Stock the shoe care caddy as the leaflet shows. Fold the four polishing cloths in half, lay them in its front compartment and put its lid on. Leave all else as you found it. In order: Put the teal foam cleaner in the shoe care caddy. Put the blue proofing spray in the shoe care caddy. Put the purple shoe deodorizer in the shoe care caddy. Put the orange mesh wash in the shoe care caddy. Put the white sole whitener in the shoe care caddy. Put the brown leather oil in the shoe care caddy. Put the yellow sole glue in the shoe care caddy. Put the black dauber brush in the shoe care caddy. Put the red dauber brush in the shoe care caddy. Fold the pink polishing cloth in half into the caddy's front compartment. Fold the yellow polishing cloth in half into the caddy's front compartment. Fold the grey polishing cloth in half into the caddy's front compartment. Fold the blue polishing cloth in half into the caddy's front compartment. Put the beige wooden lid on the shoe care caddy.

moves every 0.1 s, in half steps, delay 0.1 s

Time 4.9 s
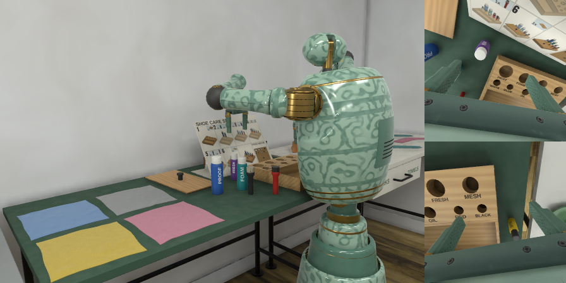C510 R612584686500600500567499575110e665481693 L526562647500600499567500574110e503517579

hold
L502500493
L502502484500502500492
R501498499 L501504466500504500500
L501508446500504500491
L502510429500506500500
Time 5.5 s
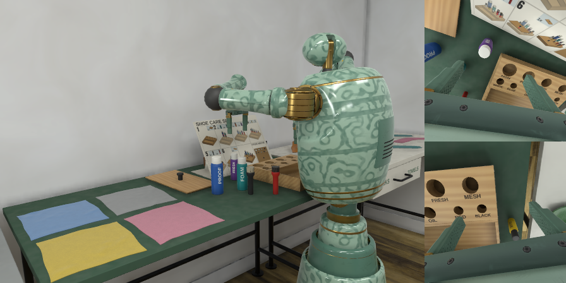C510 R612584686500600500567499575110e665481693 L526562642500600499569500573093e501517576

L501514417500508500492
L501516411500508500500
L502516410500508500492e475516424
L502516410500510500500e479518423
L501518408497510500494e483518422
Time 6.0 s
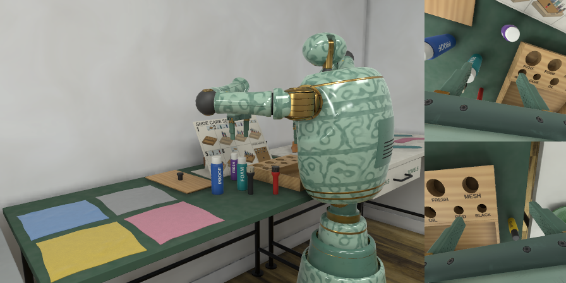C510 R612584686500600500567499575110e665481693 L527567618500600501574499567077e492521554

L501526417497506500500
L502534432499504501500
L501534452
R500500500 L502524470
L500514486499500499500
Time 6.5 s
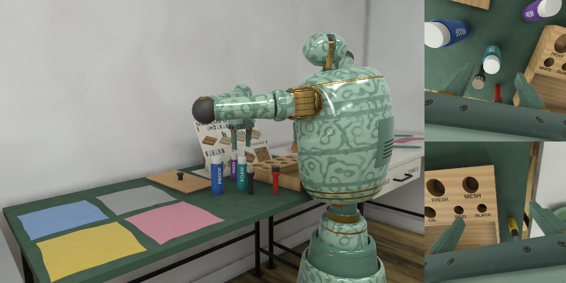C510 R612584686500600500567499575110e665480693 L527574602499600500576500564071e491526540

hold
hold
L501500499500500500497
L501506499500500500497
L500514497
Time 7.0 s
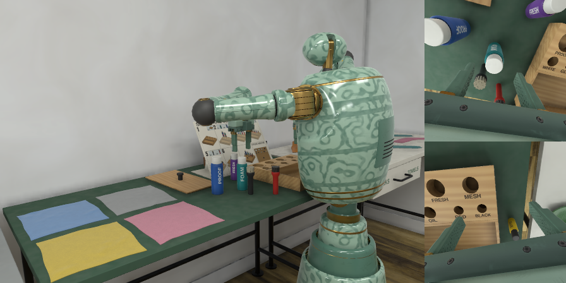C510 R612584686500600500567499575110e665480693 L527575601500600500576500564068e491527539

L499530499
L499546499500500500497
L499558499
L500564497
L500562497501500501500
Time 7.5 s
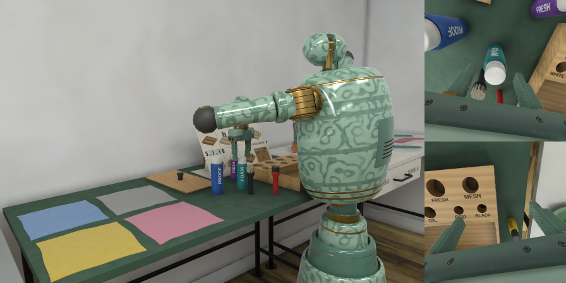C510 R612584686500600500567499575110e665480693 L527588601500600500576500564065e492536538

L500554497e509544495
L500538500
L500522500
L500508500
hold
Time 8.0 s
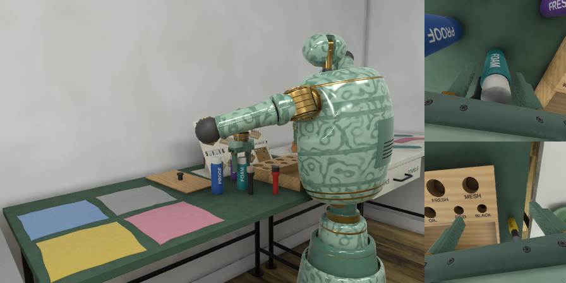C510 R612584686500600500567499575110e665481692 L527597601500600500576500564065e493542537

hold
L501500499500500500495
hold
L500500500500500500495
L500498500
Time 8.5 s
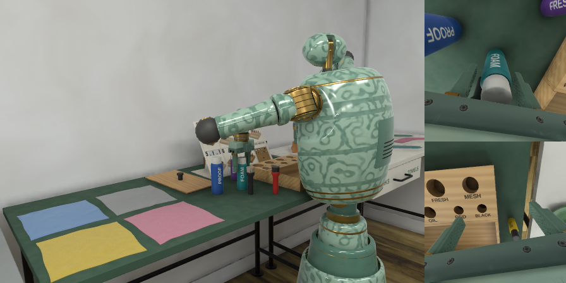C510 R612584686500600500567499575110e665481693 L527597601500600500576500564055e493543536

L500498500500500500495
hold
L501500499500500500495
hold
L500500500500500500495
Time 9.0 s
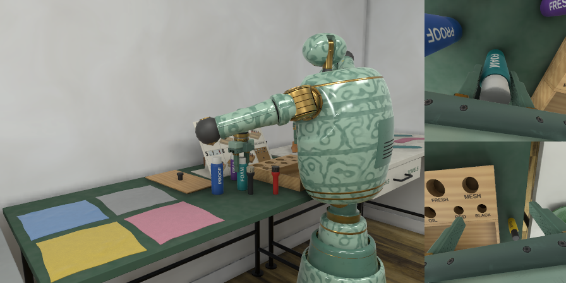C510 R612584686500600500567499575110e665481693 L527597601500600500576500564045e493543537

hold
hold
hold
L501490499500500500495
L501476499
L500454500
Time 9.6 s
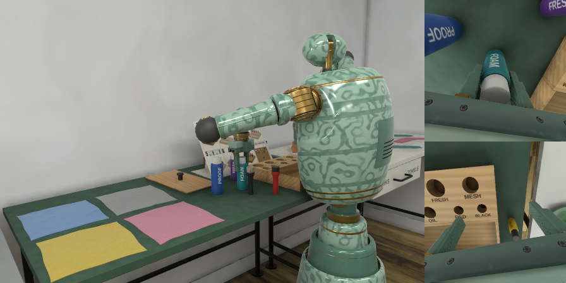C510 R612584686500600500567499575110e665481693 L527596601500600500576500564043e493542537

L503436503
L511422514
L522422529
L537442550
L548466568e512478594
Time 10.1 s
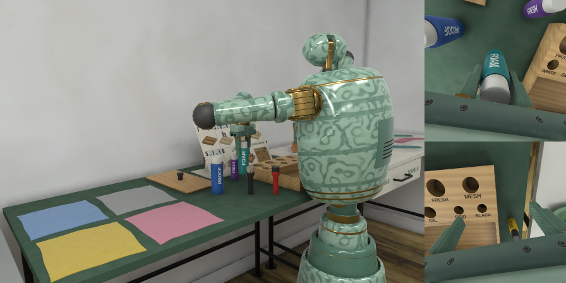C510 R612584686500600501567499575110e665481692 L531578607500600500576500565042e491528547

L553486576
L552494578
L552498578
L555498578e539502590
L555500578
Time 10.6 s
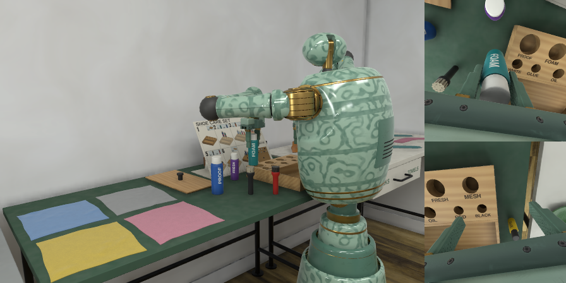C510 R612584686501600501567499575110e665480693 L544576627500600499576501564042e499526572

L555500578
L553500579
L553498579e558504575
L552498578e561508569
L552502575e564508564
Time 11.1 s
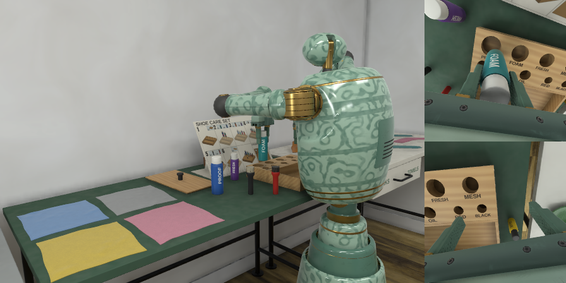C510 R612584686501600501567499575110e665481693 L557576646500600499576501564042e509526589

L544514563
L533526546
L515530524
L503526509
L500514500500502500500
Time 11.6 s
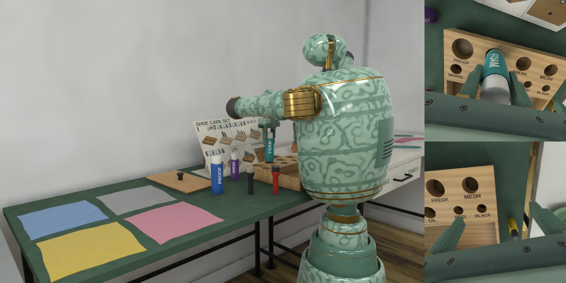C510 R612584686500600500567499575110e665481692 L565581659500600500576500564042e522530601

hold
L501500499500500500500
hold
L499498499
L499498496
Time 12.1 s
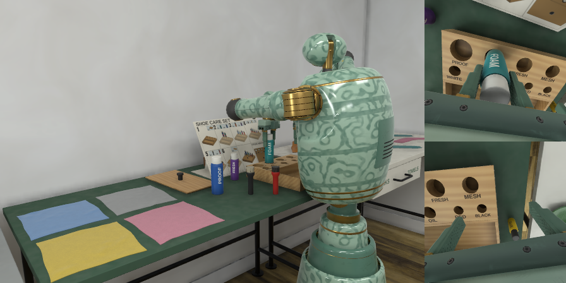C510 R612584686500600500567499575110e665481693 L565583659500600500577500564042e522531600

L500498494
L502502496
L501508499
L501510499
L500510500
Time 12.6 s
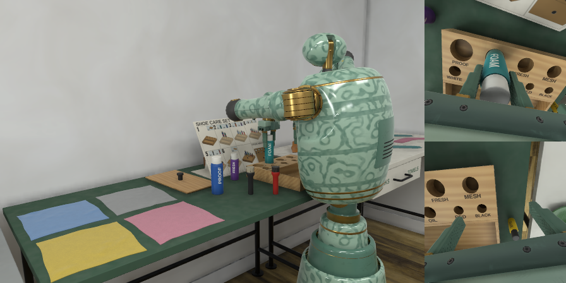C510 R612584686500600500567499575110e665481693 L565584658500600500577500564042e522532600

L499510499
L499510499
L501508499
L501508499
L501510499
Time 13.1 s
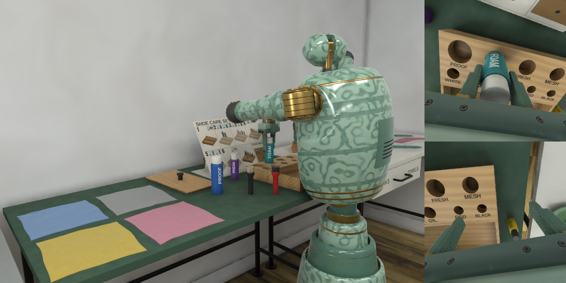C510 R612584686500600500567499575110e665481693 L565587658500600500577500564042e522534600

L499510499
L500510500
L500510500
L501510499
L500498500
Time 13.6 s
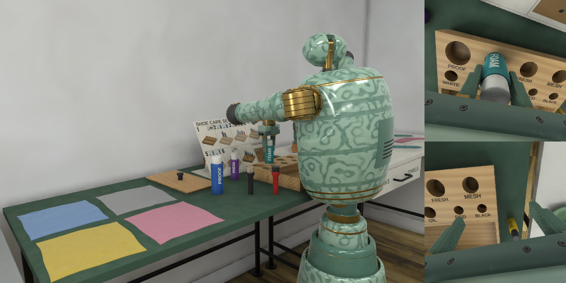C510 R612584686500600501567499575110e665481693 L565590658500600500577500564042e522536600

L500498500
hold
hold
hold
hold
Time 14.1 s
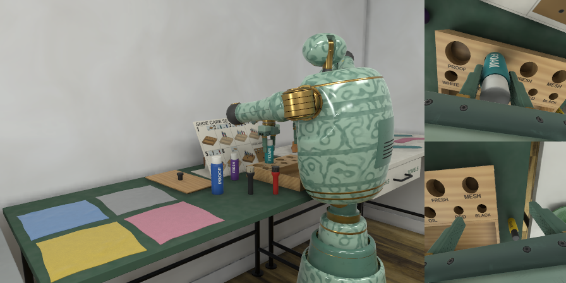C510 R612584686500600500567499575110e665481693 L565590658500600500577500564042e522536600

L500498500500500500517
hold
L500500497
hold
hold
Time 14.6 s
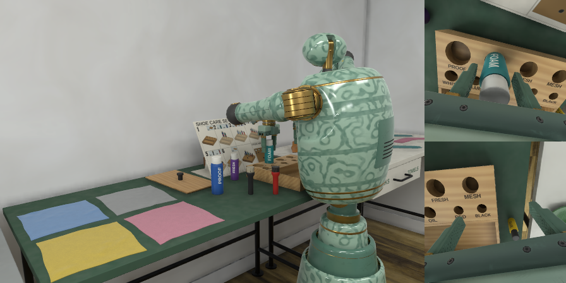C510 R612584686500600500567499575110e665481693 L565590658500600500577500564059e522536600

hold
hold
L500488500
L500476500
L503456500
L503438500
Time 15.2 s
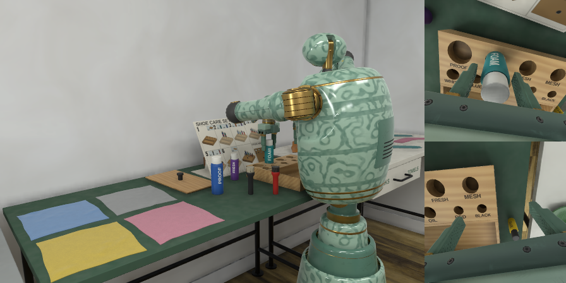C510 R612584686500600500567499575110e665481693 L565586658500600500577500564059e522534600

L500420497
L495416491
L477430473e474454478
L457450455500500500503e453472459
L442474442e440486443
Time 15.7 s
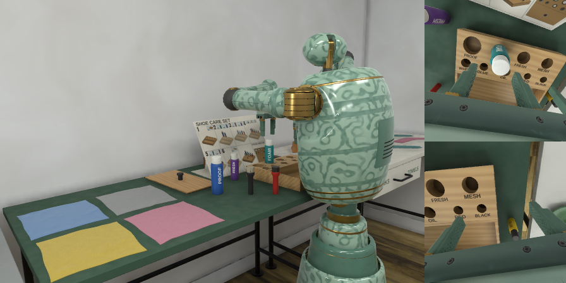C510 R612584686500600500567499575110e665481693 L562568654500600500577500564061e519520598

L435492435e436496433
L435500432e441504432
L435504432
L434502433
L435502432499498499503
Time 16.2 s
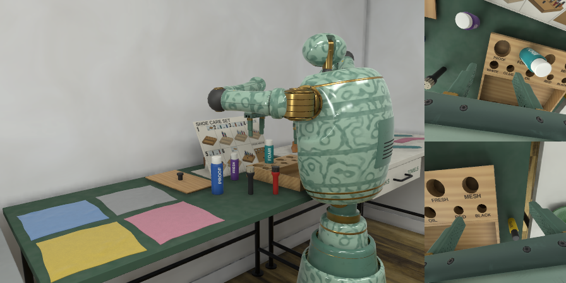C510 R612584686500600500567499575110e665481692 L545566638500600501577500564062e504519582

L434502431e458510416
L434504431499500501500e464514416
L434504431
L435504432499500501503
L435502432
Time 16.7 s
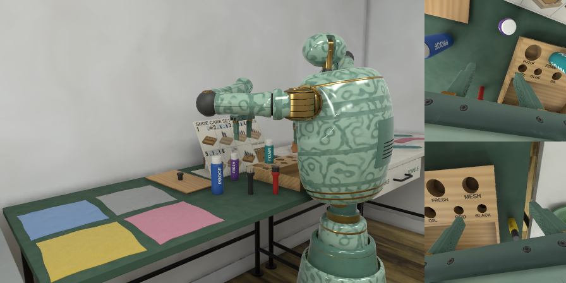C510 R612584686500600500567499575110e665481693 L528566620500600501577500564068e494521560

L434502431
L435502432e492514414
L434502433e498516416
L434502433
L436506433499500501503
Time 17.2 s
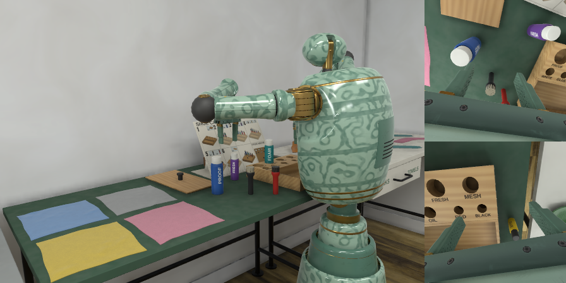C510 R612584686500600500567499575110e665481693 L511567602500600501577500564068e491524536

L446526441
L454550452
L472572474
L489582491
L499582499
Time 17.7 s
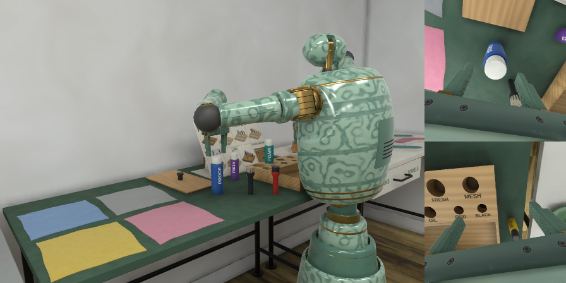C510 R612584686500600500567499575110e665481692 L500581591500600500577500564071e494532519

L501570499
L501550499500500500500
L500530500
L500514500
hold
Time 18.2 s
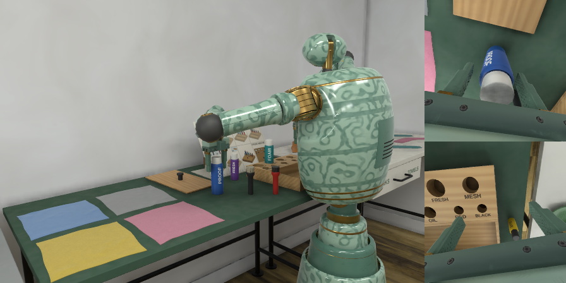C510 R612584686500600500567499575110e665481692 L500593591500600500577500564071e495538518

hold
hold
hold
L500498500500500500495
hold
L501500499500500500495
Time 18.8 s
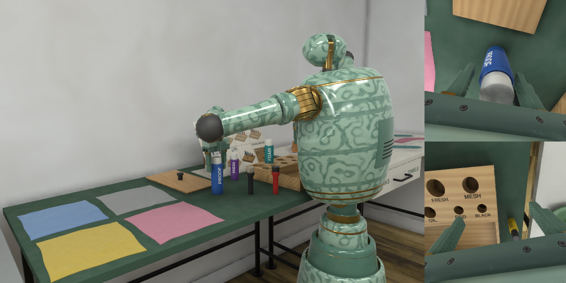C510 R612584686500600500567499575110e665481692 L500593591500600500577500564066e495538518

L501500499
L500498500500500500495
L500498500
L500500500500500500495
L501500499
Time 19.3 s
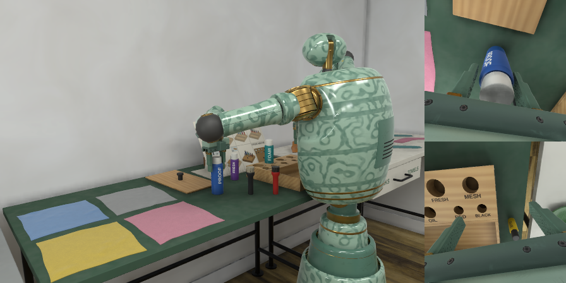C510 R612584686500600500567499575110e665481692 L500593591500600500577500564051e495538518

L501500499500500500495
hold
L500498500500500500495
hold
hold
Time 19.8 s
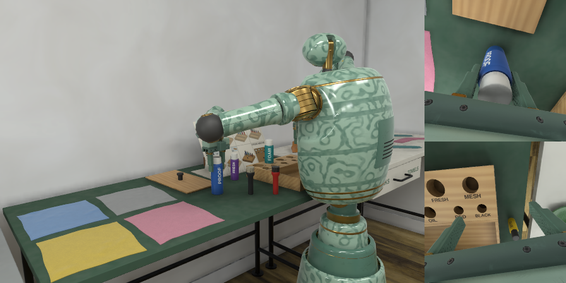C510 R612584686500600500567499575110e665481692 L500593591500600500577500564048e495538518

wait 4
L501496499
hold
hold
L500498500
hold
L500490500
L501476499
L501456499
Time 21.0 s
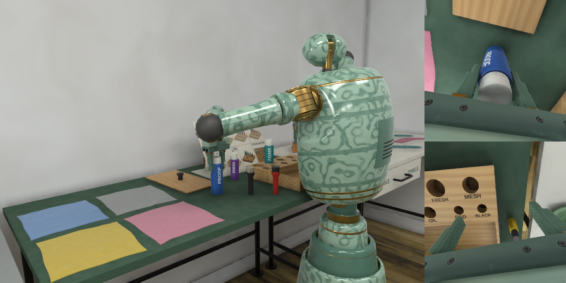C510 R612584686500600500567499575110e665481692 L500592591500600500577500564048e495537518

L503438500
L510426507
L521422516
L540438533
L557458548e489482566
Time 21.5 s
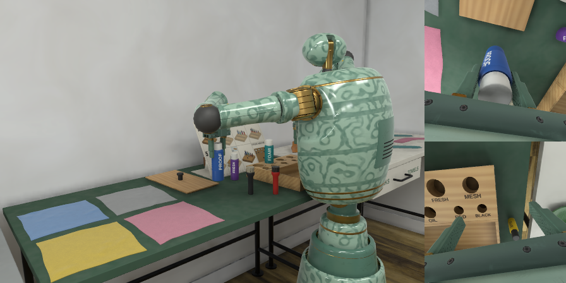C510 R612584686500600501567499575110e665481692 L502577592500600500577500564048e493530521

L565478557
L567490558
L567496558
L568498560
L567498561
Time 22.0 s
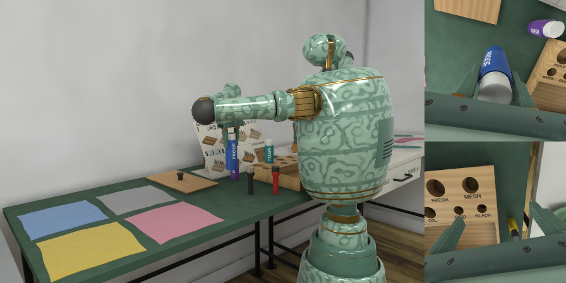C510 R612584686501600501567499575110e665481693 L518571606500600499577501564048e491526540

L567498561e515498588
L564498564e519502587
L561498566
L558500569
L555500569
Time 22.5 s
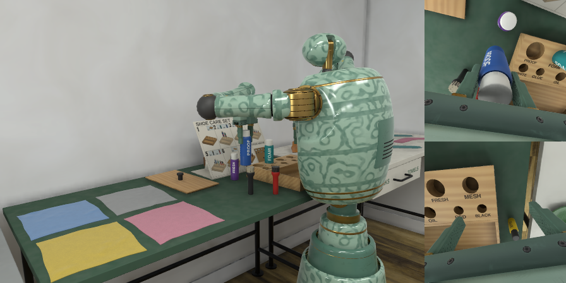C510 R612584686501600501567499575110e665481692 L534571623500600499577501564048e495524564

L554500571e539504576
L551502570
L542510562
L533516549
L519520529
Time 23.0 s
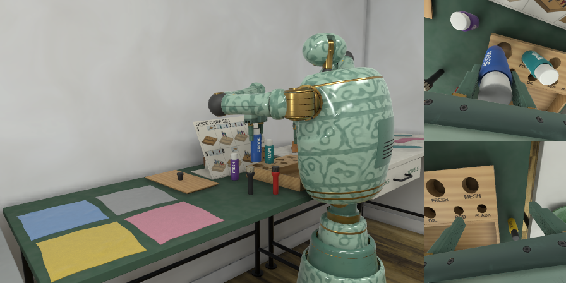C510 R612584686500600501567499575110e665481693 L548572641499600499577501564048e505524584

L505520509
L499512499
hold
hold
hold
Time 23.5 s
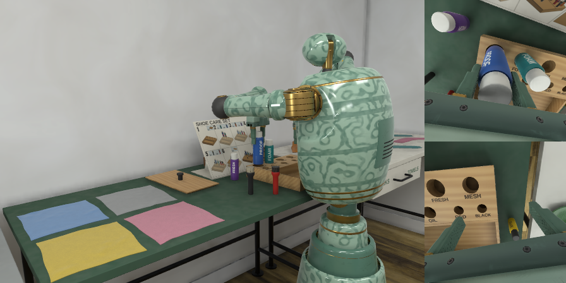C510 R612584686500600500567499575110e665481693 L550576645500600500577500564048e508527587

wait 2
L499500499
L500504497
L500508497
L500510500
L500510500
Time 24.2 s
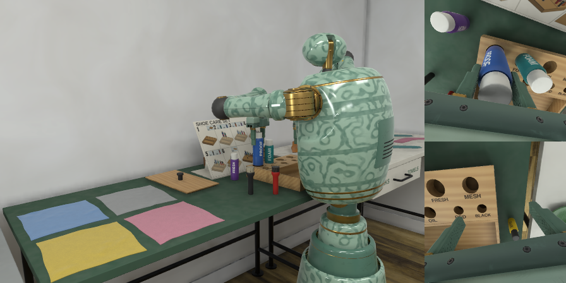C510 R612584686500600500567499575110e665481693 L550578645500600500577500564048e508528586

L501510499
L501508499
L501508499
L500508500e501516499
L500510500
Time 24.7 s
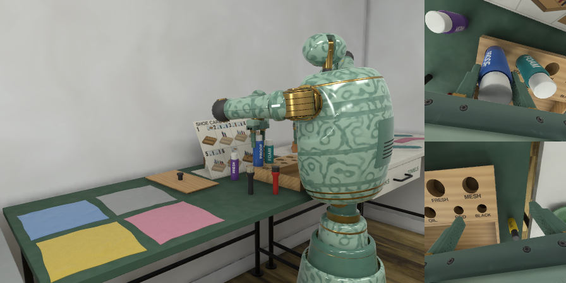C510 R612584686500600500567499575110e665481693 L550581645500600500577500564048e508530586

L501510499
L500508497
L500508497
L500510500
L500510500
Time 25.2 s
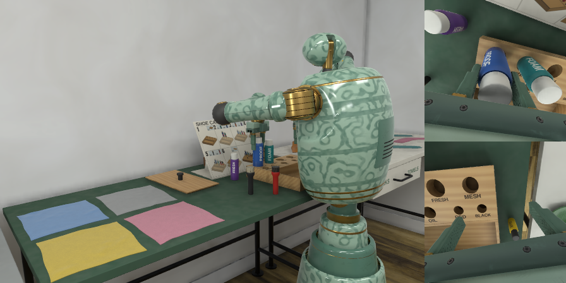C510 R612584686500600500567499575110e665481693 L550584645500600500577500564048e508533586

L501508499
L501508499
L500508500
L501498499
hold
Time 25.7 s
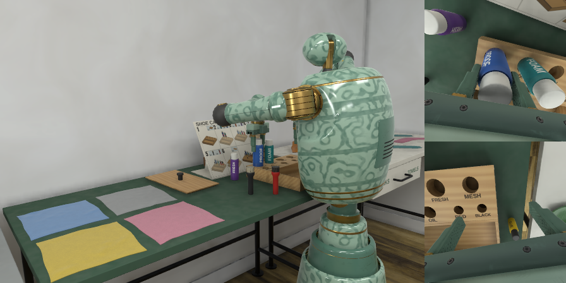C510 R612584686500600501567499575110e665481693 L550585645500600500577500564048e508535586

L500498500
hold
hold
hold
L500498500500500500515
hold
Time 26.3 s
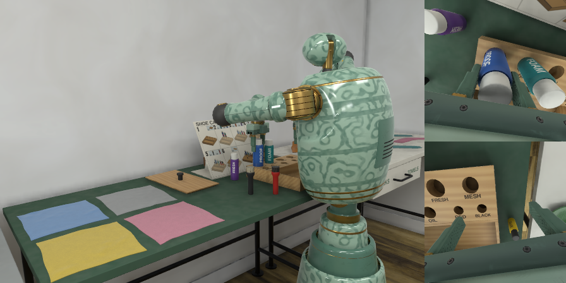C510 R612584686500600500567499575110e665481693 L550585645500600500577500564048e508535586

hold
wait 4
L500490497
L501478499
L501456499
L501438499
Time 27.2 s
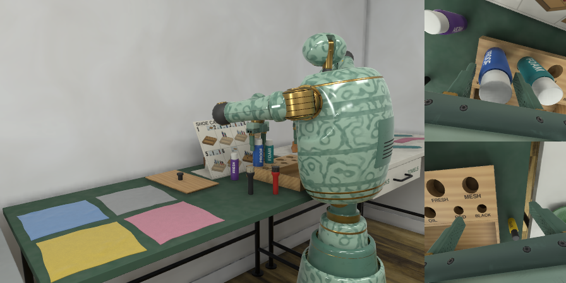C510 R612584686500600500567499575110e665481693 L550583645500600500577500564063e508533586

L497422497
L487418495e493442493
L458440488e482466476
L428472483500500500497
L411496480
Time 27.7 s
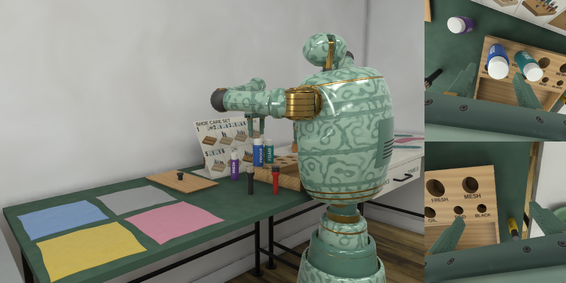C510 R612584686500600500567499575110e665481693 L546566644500600500577500564063e506520584

L410508478
L416524478
L427540481e480542461
L452562488e489558474
L478582494e500566486
